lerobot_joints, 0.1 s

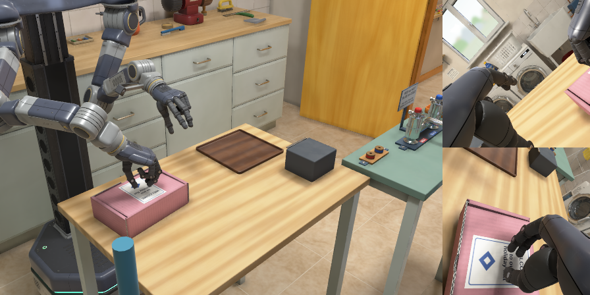R joints 27 71 -68 50 91 -70 -54, 631 -130 93, 0 0 -100, 37 93 0, 21, tips 14 28 125, 24 65 125, 6 65 125, -9 41 66, -21 39 59. L joints -70 33 59 107 -24 -52 -15, 573 53 173, 54 3 -84, -83 17 -53, 96, tips 16 12 123, 24 -106 124, 6 -106 125, -10 -40 66, -22 -39 60. Torso joints 560. Base. Camera 1469 -687 741, -61 63 -48, 71 70 1
{"right_j1.pos": 26.6, "right_j2.pos": 70.8, "right_j3.pos": -67.9, "right_j4.pos": 49.9, "right_j5.pos": 90.5, "right_j6.pos": -70.1, "right_j7.pos": -54.4, "right_grip.pos": 22, "right_thumb_x.pos": 14.4, "right_thumb_y.pos": 28.4, "right_thumb_z.pos": 124.5, "right_index_x.pos": 23.9, "right_index_y.pos": 64.5, "right_index_z.pos": 125.3, "right_middle_x.pos": 6.2, "right_middle_y.pos": 65.0, "right_middle_z.pos": 124.8, "right_ring_x.pos": -9.5, "right_ring_y.pos": 40.6, "right_ring_z.pos": 65.9, "right_little_x.pos": -21.4, "right_little_y.pos": 39.4, "right_little_z.pos": 59.4, "left_j1.pos": -69.8, "left_j2.pos": 33.1, "left_j3.pos": 58.9, "left_j4.pos": 106.6, "left_j5.pos": -24.0, "left_j6.pos": -51.7, "left_j7.pos": -15.1, "left_grip.pos": 100, "left_thumb_x.pos": 15.5, "left_thumb_y.pos": 12.4, "left_thumb_z.pos": 123.0, "left_index_x.pos": 23.9, "left_index_y.pos": -105.9, "left_index_z.pos": 124.3, "left_middle_x.pos": 6.5, "left_middle_y.pos": -106.1, "left_middle_z.pos": 125.3, "left_ring_x.pos": -9.7, "left_ring_y.pos": -40.3, "left_ring_z.pos": 65.8, "left_little_x.pos": -21.7, "left_little_y.pos": -39.2, "left_little_z.pos": 59.6, "t1.pos": 560.0, "forward.pos": 0.0, "left.pos": 0.0, "turn_left.pos": 0.0}

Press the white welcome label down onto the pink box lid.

{"right_j1.pos": 26.8, "right_j2.pos": 70.1, "right_j3.pos": -69.2, "right_j4.pos": 49.3, "right_j5.pos": 92.3, "right_j6.pos": -70.4, "right_j7.pos": -58.2, "right_grip.pos": 23, "right_thumb_x.pos": 15.1, "right_thumb_y.pos": 29.1, "right_thumb_z.pos": 123.7, "right_index_x.pos": 24.1, "right_index_y.pos": 65.4, "right_index_z.pos": 125.9, "right_middle_x.pos": 6.3, "right_middle_y.pos": 65.2, "right_middle_z.pos": 124.9, "right_ring_x.pos": -9.5, "right_ring_y.pos": 40.7, "right_ring_z.pos": 65.9, "right_little_x.pos": -21.2, "right_little_y.pos": 39.5, "right_little_z.pos": 59.4, "left_j1.pos": -69.8, "left_j2.pos": 33.1, "left_j3.pos": 58.9, "left_j4.pos": 106.5, "left_j5.pos": -24.1, "left_j6.pos": -51.7, "left_j7.pos": -15.1, "left_grip.pos": 100, "left_thumb_x.pos": 15.5, "left_thumb_y.pos": 12.4, "left_thumb_z.pos": 123.1, "left_index_x.pos": 23.8, "left_index_y.pos": -105.2, "left_index_z.pos": 124.3, "left_middle_x.pos": 6.4, "left_middle_y.pos": -106.8, "left_middle_z.pos": 124.9, "left_ring_x.pos": -9.8, "left_ring_y.pos": -40.3, "left_ring_z.pos": 65.8, "left_little_x.pos": -21.5, "left_little_y.pos": -39.3, "left_little_z.pos": 59.7, "t1.pos": 560.0, "forward.pos": -0.1, "left.pos": 0.0, "turn_left.pos": 0.0}
